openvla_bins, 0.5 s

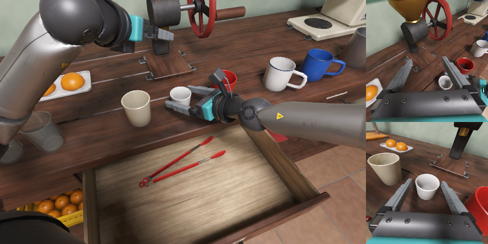R -6 -73 553, -68 -25 69, 69 -55 47, 78. L -74 -204 455, 29 -31 91, 95 22 -23, 80. Camera 544, 0 -66 -75

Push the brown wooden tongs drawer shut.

136 130 120 128 128 128 249 146 141 132 122 95 94 255
